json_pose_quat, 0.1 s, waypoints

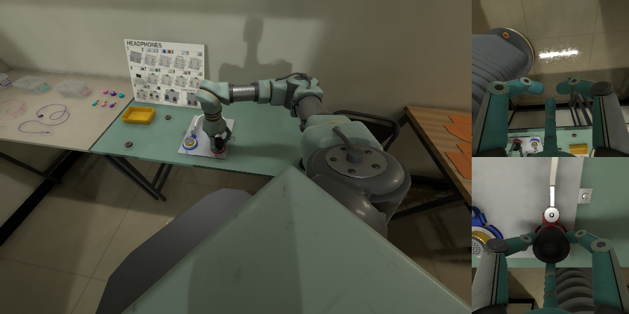R 466 -277 46, 1 0 -100, -99 -16 -1, 49, tips 0 -31 145, 29 17 145, -28 17 145. L 313 371 200, 0 0 -100, 42 91 0, 22, tips 0 19 133, 17 -10 132, -17 -9 133. Base. Head -41 55. Camera 76 -45 582, 43 -37 -82, -66 -75 0
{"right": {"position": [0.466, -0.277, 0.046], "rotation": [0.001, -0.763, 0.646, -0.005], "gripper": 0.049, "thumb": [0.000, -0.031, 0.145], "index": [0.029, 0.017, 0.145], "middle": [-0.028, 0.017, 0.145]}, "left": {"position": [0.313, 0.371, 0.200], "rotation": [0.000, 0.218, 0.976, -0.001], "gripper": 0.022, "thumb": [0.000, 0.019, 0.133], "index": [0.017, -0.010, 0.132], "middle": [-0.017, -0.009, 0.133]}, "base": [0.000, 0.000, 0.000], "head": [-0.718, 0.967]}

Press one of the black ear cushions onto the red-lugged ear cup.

{"right": {"position": [0.465, -0.278, 0.028], "rotation": [0.001, -0.762, 0.648, 0.002], "gripper": 0.035, "thumb": [0.000, 0.003, 0.128], "index": [-0.012, -0.008, 0.117], "middle": [0.013, -0.007, 0.117]}, "left": {"position": [0.314, 0.370, 0.199], "rotation": [-0.002, 0.218, 0.976, 0.001], "thumb": [0.000, 0.018, 0.133], "middle": [-0.016, -0.009, 0.133]}, "head": [-0.716, 0.967]}
